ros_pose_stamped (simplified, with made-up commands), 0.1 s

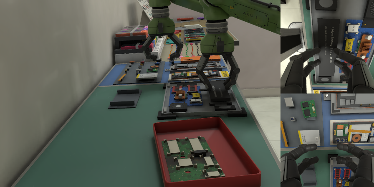R 484 -163 74, 0 0 -100, -100 2 0, 45, tips 19 -31 131, 18 30 131, -18 30 130, -18 -30 130. L 321 53 40, 0 0 -100, 100 -1 0, 34, tips 18 25 146, 18 -26 146, -18 -26 146, -18 27 146. Base. Camera 419 1044 324, 12 -95 -29, -99 -10 -8
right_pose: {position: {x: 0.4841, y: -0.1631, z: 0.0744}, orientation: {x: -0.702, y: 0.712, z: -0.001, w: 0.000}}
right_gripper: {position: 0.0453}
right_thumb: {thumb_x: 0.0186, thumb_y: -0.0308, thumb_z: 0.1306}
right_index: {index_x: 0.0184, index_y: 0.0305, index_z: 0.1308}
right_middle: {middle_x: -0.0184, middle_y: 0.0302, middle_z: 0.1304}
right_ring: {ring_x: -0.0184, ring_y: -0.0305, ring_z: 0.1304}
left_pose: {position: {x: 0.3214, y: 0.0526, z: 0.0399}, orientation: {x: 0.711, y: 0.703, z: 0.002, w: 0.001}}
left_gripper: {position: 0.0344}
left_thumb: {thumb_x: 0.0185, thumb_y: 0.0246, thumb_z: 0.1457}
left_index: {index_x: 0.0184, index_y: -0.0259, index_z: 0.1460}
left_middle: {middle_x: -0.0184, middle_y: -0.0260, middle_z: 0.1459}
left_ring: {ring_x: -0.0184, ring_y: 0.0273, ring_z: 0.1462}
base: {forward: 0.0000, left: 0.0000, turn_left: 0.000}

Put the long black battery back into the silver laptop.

right_thumb: {thumb_x: 0.0186, thumb_y: -0.0307, thumb_z: 0.1313}
right_index: {index_x: 0.0184, index_y: 0.0306, index_z: 0.1307}
right_middle: {middle_x: -0.0184, middle_y: 0.0303, middle_z: 0.1303}
right_ring: {ring_x: -0.0184, ring_y: -0.0306, ring_z: 0.1304}
left_pose: {position: {x: 0.3210, y: 0.0528, z: 0.0312}, orientation: {x: 0.711, y: 0.703, z: 0.007, w: 0.002}}
left_gripper: {position: 0.0198}
left_thumb: {thumb_x: 0.0184, thumb_y: 0.0148, thumb_z: 0.1429}
left_index: {index_x: 0.0184, index_y: -0.0093, index_z: 0.1414}
left_middle: {middle_x: -0.0184, middle_y: -0.0100, middle_z: 0.1413}
left_ring: {ring_x: -0.0184, ring_y: 0.0097, ring_z: 0.1415}
base: {forward: 0.0001, left: -0.0001, turn_left: 0.000}
